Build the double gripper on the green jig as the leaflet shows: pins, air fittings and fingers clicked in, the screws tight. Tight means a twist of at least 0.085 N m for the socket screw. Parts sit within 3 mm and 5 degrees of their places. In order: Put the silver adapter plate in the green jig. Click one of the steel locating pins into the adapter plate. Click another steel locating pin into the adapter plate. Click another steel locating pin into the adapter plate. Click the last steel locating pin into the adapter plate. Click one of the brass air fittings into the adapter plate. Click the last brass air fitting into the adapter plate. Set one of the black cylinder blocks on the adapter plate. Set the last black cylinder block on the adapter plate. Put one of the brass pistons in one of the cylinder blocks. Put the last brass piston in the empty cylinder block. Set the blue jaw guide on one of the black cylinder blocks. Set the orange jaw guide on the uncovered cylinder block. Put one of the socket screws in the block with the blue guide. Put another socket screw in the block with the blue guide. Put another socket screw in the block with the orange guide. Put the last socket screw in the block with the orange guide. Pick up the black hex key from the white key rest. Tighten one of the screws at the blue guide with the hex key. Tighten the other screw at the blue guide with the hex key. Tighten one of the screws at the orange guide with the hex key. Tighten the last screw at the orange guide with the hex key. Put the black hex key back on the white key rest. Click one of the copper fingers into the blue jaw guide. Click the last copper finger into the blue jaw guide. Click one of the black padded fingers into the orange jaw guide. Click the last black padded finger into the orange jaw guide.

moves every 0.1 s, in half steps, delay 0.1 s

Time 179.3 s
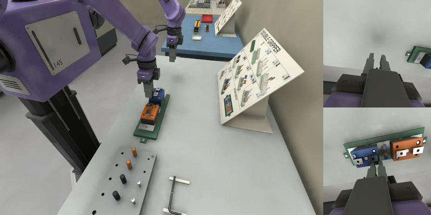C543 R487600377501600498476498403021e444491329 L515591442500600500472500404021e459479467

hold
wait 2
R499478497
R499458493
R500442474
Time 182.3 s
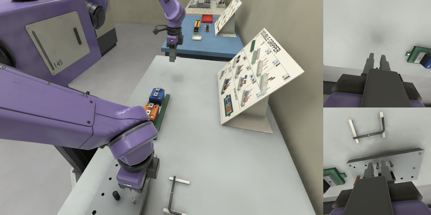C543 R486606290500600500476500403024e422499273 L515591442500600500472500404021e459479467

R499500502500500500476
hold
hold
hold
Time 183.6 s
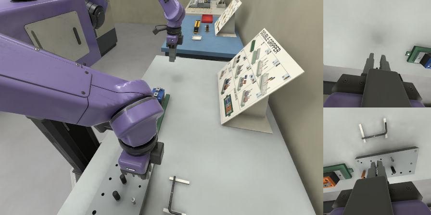C543 R490594294500600500476500403008e420495276 L514591442500600500472500404021e459479467

R581474593e572502563
R579476603e571504569
R570478610e564506571
R549476619e553500573
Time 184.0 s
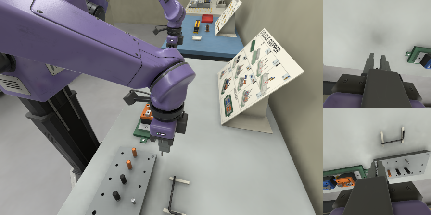C543 R503590310499600500476499403008e432495286 L515591442500600500472500404021e459479467

R530476624e540494572
R505476627e525484568
R484478627e513476564
R461478624e500470558
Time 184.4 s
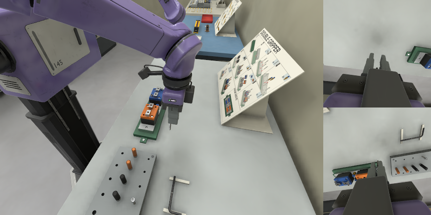C543 R508586331500600500476500403008e440494298 L515591442500600500472500404021e459479467

R450478620e493468555
R446482608
R451488597
R462506573
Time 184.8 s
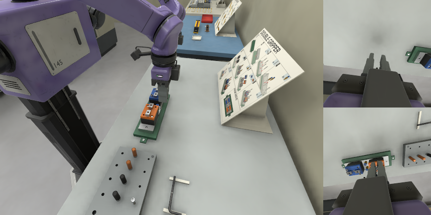C543 R500582351501600500476500403008e439488308 L515591442500600500472500404021e459479467

R474526550
R484536528
R493536512
R499524502500498500500
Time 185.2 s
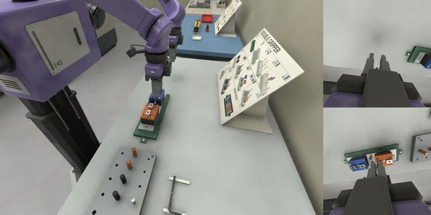C543 R496587360500600500476500403008e440488315 L515591442500600500472500404021e459479467

hold
hold
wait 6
R500504500503500499500
R500510500504500500500
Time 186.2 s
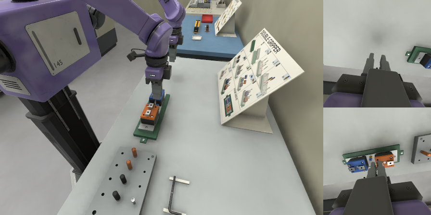C543 R496588360500600500477500403008e441488315 L515591442500600500472500404021e459479467

R500514500
R500516500504500500500
R500524500
R500534500e516518498
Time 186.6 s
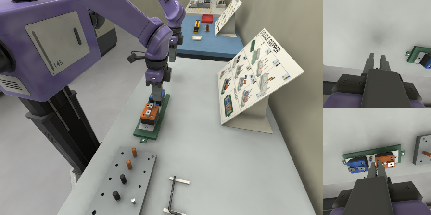C543 R496590360500600502477502403008e441489314 L515591442500600500472500404021e459479467

R500542500
R500542500
R500536500
R500526500
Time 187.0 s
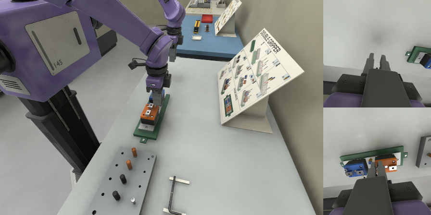C543 R496597360500600503477503403008e444492314 L515591442500600500472500404021e459479467

R500516500
hold
hold
hold
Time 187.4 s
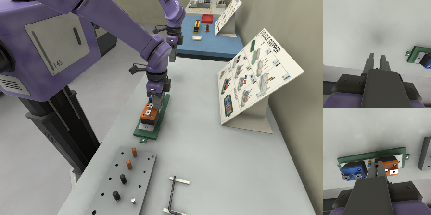C543 R496600359500600502477502403009e445494315 L515591441500600500472500404021e459479467

R499502502500502500512
hold
hold
hold
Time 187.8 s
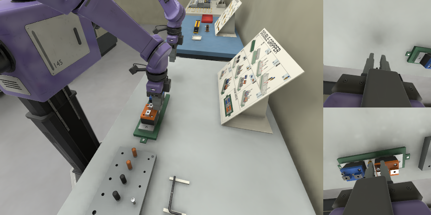C543 R496600360500600502476502403020e445494316 L515591442500600500472500404021e459479467

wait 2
R499476497
R499456493
R494442472
R487444445500500500504e464472451
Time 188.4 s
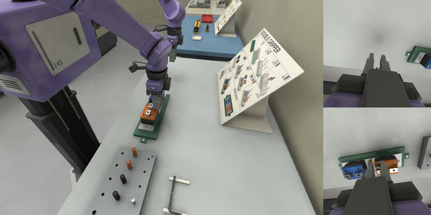C543 R496597359500600502476502403020e444492315 L515591442500600500472500404021e459479467

R481460413e458476432
R476480387499500502500e455484419
R472494370e452490416
R470500365497500501500e447494416
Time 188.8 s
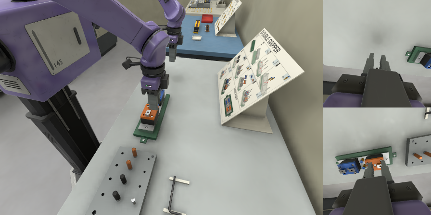C543 R493590347501600502476503403024e437487305 L515591442500600500472500404021e459479467

R470500365e444498419
R469500367e441504422
R470500365497500501500e440508424
R470502365e437512427
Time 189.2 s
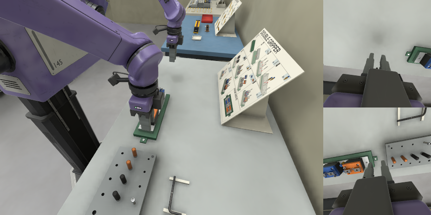C543 R488590321501600502476502403024e425487287 L515591442500600500472500404021e459479467

R471502363e437516432
R471502363e435520437
R471504368497502501500e439522443
R472510377e447526451
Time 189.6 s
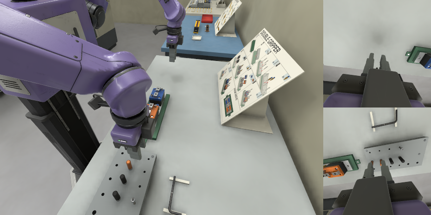C543 R483590301501600502476502403024e416490278 L515591442500600500472500404021e459479467

R477530400e468528461
R483550429497500501500e490532470
R491568458
R497576480
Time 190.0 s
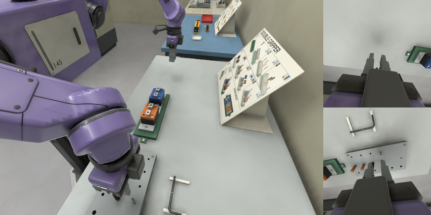C543 R479594284500600501476501403024e409494270 L515591442500600500472500404021e459479467

R500566494
R500550500
R499528502
hold
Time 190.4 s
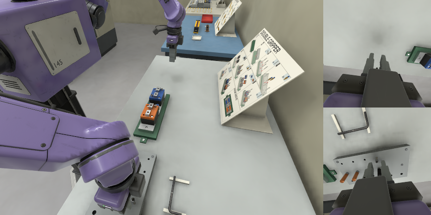C543 R479606281500600500476500403024e414499269 L515591442500600500472500404021e459479467

R498504499
R500500500500500500476
R500500500
hold
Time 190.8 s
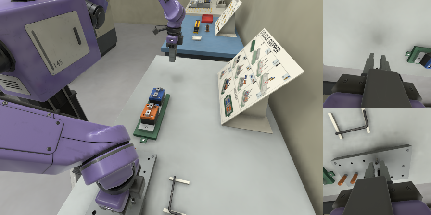C543 R479607281500600500476500403009e415499269 L515591442500600500472500404021e459479467

hold
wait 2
R500480500
R500460500e477486499
R500438500e468480500
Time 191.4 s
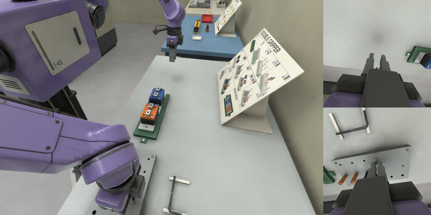C543 R479604281500600500476500403008e413498269 L515591442500600500472500404021e459479467

R500426500e464476503
R500420500e465472507
R499418502e467472508
R500422511e471472512
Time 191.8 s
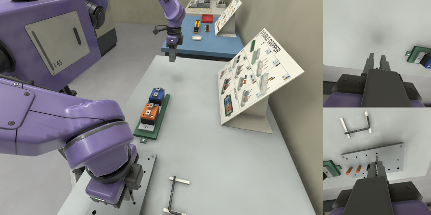C543 R479593281500600500476500403008e409495270 L515591442500600500472500404021e459479467

R500428528e480470518
R500446558e496468526
R502464587e512466535
R503482611e528466543
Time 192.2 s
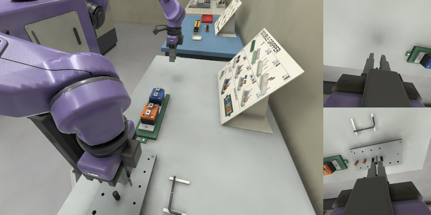C543 R479582287500600500476500403008e405490272 L515591441500600500472500404021e459479467

R504492624500500500500e536468549
R502498630e542470556
R501500632e545472559
R500500634e546474564
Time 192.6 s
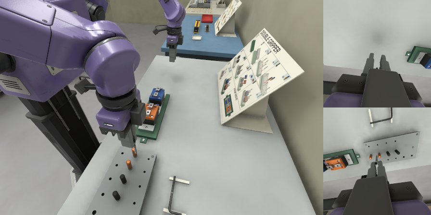C543 R479580308500600499476499403008e411484281 L515591442500600500472500404021e459479467

R500500634e547478566
R502500634e547482571
R503502633e546486572
R502504624e545492572
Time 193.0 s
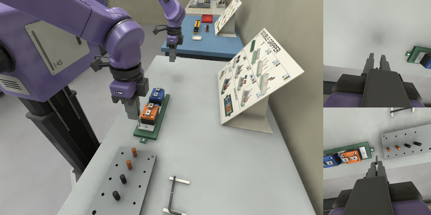C543 R480580330500600499476499403008e419480292 L515591442500600500472500404021e459479467

R501510610e540496566
R501524582
R499540556
R501544529
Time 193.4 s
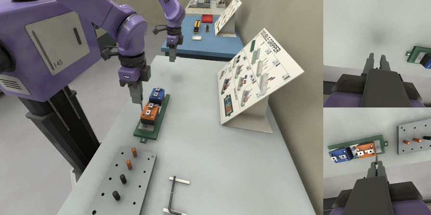C543 R480582348499600499476499403008e426479304 L515591442500600500472500404021e459479467

R502538512
R501524503
hold
hold
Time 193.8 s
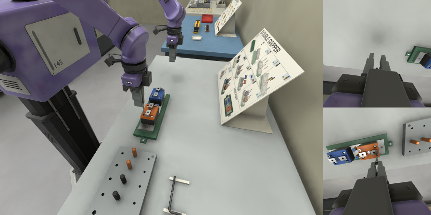C543 R480589350500600500476500403008e430481308 L515591442500600500472500404021e459479467

hold
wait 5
R500506500503500499500
R500510500504500500500
R499514497
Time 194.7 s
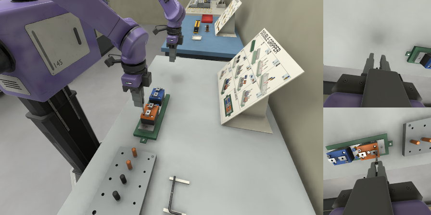C543 R480589350500600501476501403008e431481308 L515591442500600500472500404021e459479467

R499516497
R498524499
R500534500
R500542500
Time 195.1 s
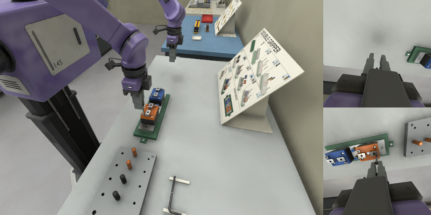C543 R480592350500600502476502403008e433482308 L515591442500600500472500404021e459479467

R500542500e525518508
R500536500e520516504
R500526500
R500516500
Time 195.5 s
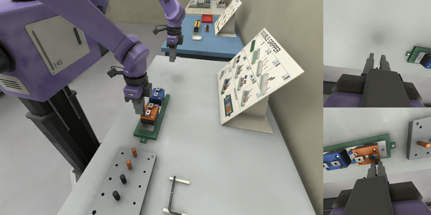C543 R480599350500600502476502403008e436485309 L515591442500600500472500404021e459479467

hold
hold
hold
R500502500500500500512
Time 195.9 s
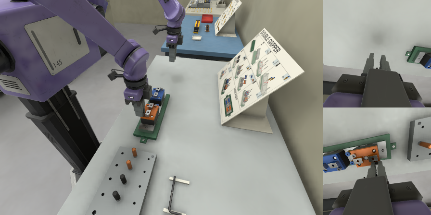C543 R480600350500600502476502403008e437485310 L515591442500600500472500404021e459479467

hold
hold
hold
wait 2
R501478498
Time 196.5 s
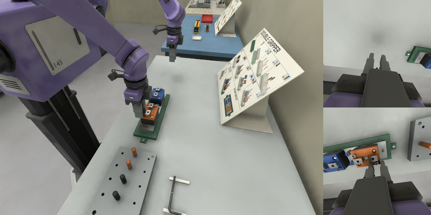C543 R480601350500600502476502403020e437485310 L515591442500600500472500404021e459479467

R502458494500504500500
R510444480500516500500
R517448462500530500510
R530464436499548502500
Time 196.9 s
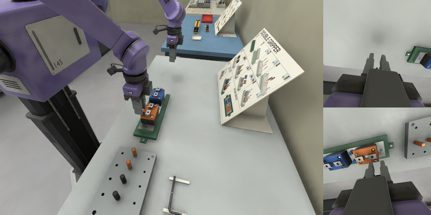C543 R481594348500600502471502404021e434483308 L515591442500600500472500404021e459479467

R540482417499564502500e485496479
R545494404499574502500e493502480
R549498399500578500500
R547500398498578499500
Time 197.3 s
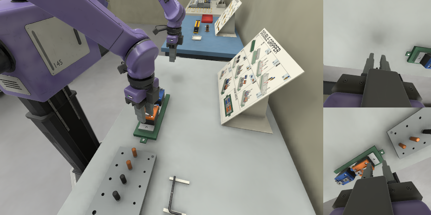C543 R489591332500600502434501425030e430482304 L515591442500600500472500404021e459479467

R547500398497578501500
R547500398497578501500
R548500396497578501500e514516491
R548500396498578499500e518520488
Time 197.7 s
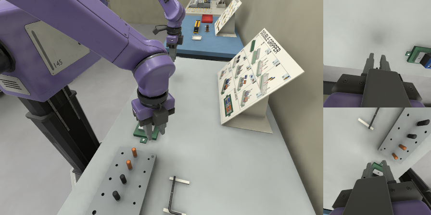C543 R497591315500600501407500463030e432484303 L515591442500600500472500404021e459479467

R547500398498578499500
R543502403498574499500
R540510411498568499500
R533532429498554499500
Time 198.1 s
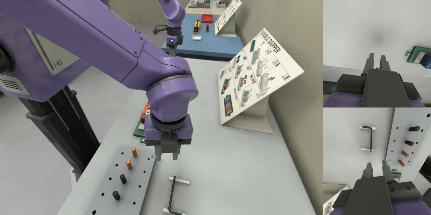C543 R503591300500600501400500502030e435487301 L515591442500600500472500404021e459479467

R525558449498538499500
R514578471498522499500
R507584488
R501572496
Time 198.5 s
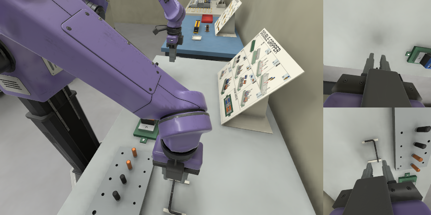C543 R508602291500600500403500525030e442496300 L515591442500600500472500404021e459479467

R499554502e516530491
R497530501e508518490
Re502508494
hold
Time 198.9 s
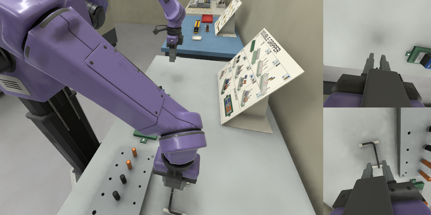C543 R508609291500600500403500525030e444499299 L515591442500600500472500404021e459479467

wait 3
R500500500
hold
hold
R500512500
R500524500502498501500
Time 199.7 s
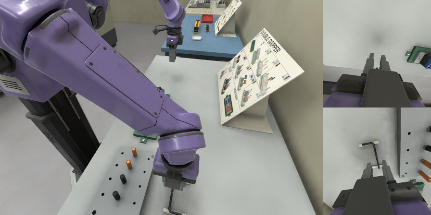C543 R508610291500600500403500525030e445500299 L515591442500600500472500404021e459479467

R499536502
R499540502
R500536500
R500528500
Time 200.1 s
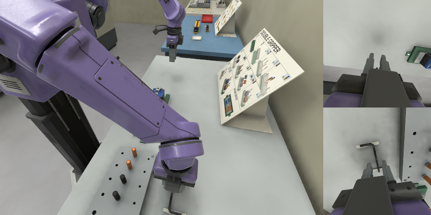C543 R507615291500600501403500524030e446503299 L515591442500600500472500404021e459479467

R500516500
hold
hold
R498500499500500500470
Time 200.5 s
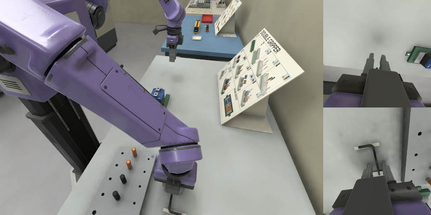C543 R508618291500600500403500524030e448505299 L515591442500600500472500404021e459479467

hold
R500500500
hold
hold
hold
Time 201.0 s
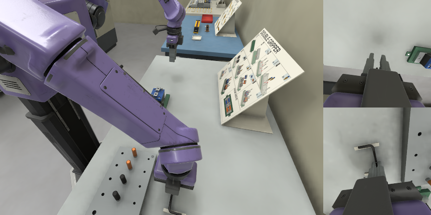C543 R507618291500600500403500524005e448505299 L515591442500600500472500404021e459479467

R500480500
R499458502500498500500 L499498497500500500509
R498438510497488497500 L503490482497504503500
R500432522493474491500 L505480461491510507500
R500438537487454484500 L509468430485518511500
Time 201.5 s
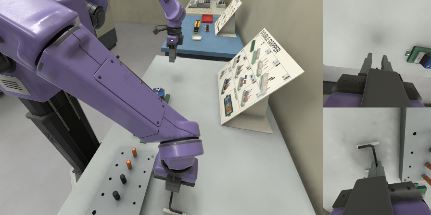C543 R507613292501600500402501522005e446501299 L515591441499600500472500404030e459479467

R500448548483438478500 L513456404479524515500
R501458556480428475500e464442531 L516446386475528518500
R500460560481424473500 L517442377475530520500
R500462565481422473500 L516440375474532522500
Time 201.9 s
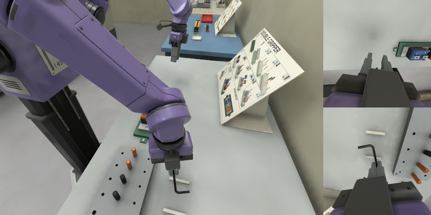C543 R508603299513599493401513490005e440491305 L517584427491599490461487409030e463482467

R500460565481422473500 L516440375472532521500
R499460566479424472500 L515440377472532521500
R499460566479424472500 L515440377472530521500
R499460568479424472500 L515440377472530521500
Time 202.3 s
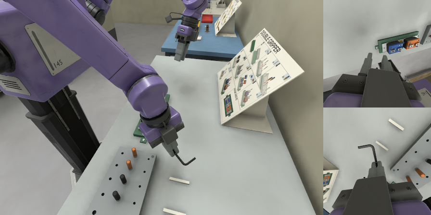C543 R508596310533594492420523445005e434482311 L519574406476595479448469421030e471487462

R499460568481422473500 L515440377472530521500
R499460568481422473500 L515440377472530521500
R499460568481422473500 L515438377472530521500
R498460570481424473500 L514438379473530519500
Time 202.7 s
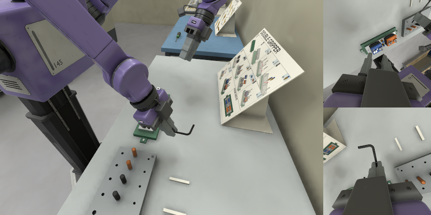C543 R508589321550586500457525413005e427477318 L522564385459586470440450437030e480494451

R495460571481424473500e471482540 L513442382473530519500
R495458571481424473500e474484537 L503460391476526516500
R493460571481424473500e477486525 L491482404481522514500
R493464566483430474500 L475510423487514510500
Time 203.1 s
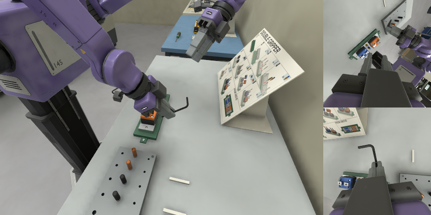C543 R507583333561578515504516401005e422473325 L524554365444576467437435457030e487507433

R492468557486438477500 L465530443491508507500
R494476543490454483500 L464536462
R496482531492468488500 L471532480
R500490517496482494500 L482520491
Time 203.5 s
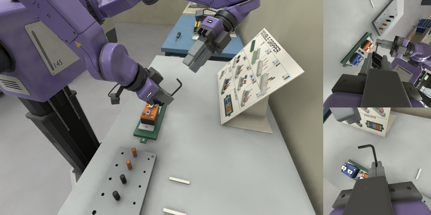C543 R506577344562572531541504409005e420472326 L519557354438571466438430466030e488512425

hold
hold
hold
hold
